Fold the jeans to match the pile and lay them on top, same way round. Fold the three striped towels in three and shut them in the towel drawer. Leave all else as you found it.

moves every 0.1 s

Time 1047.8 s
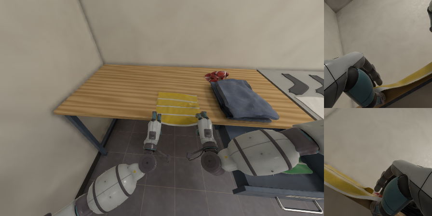C543 R555626355507553585504415553025t522534653i529580654m506579654e639549291 L494626358507534594497594466019t522464653i530426655m506424654e391640236 E505545

R500500498t500504500i500497500m500496500 Lt500495500i500505500m500504500
R500500498t499504500i500497500m500496500 L500501499t500495500i500505500m500505500
Rt499504500i500497500m500496500 L500501499t500495500i500505500m500505500
R500500498499500500500t500504500i500496500m500496500 Lt499495500i500505500m500505500
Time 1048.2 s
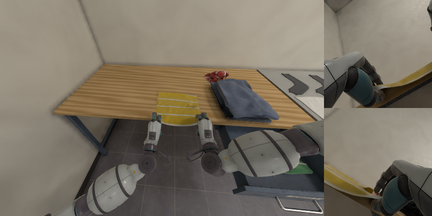C543 R554626354507553585504415553015t521539653i529576654m506574654e639549291 L494626358507534594497594466008t522458653i530432655m506429654e391640235 E505545

Rt500504500m500496500 L500500499t499495500i500506500m500505500
R500500499t500504500i500496500m500496500 Lt500495500i500506500m500505500
Rt500504500i500496500m500496500 Lt500495500i500505499m500505500
Rt500504500i500496500m500495500 Lt500494500m500505500
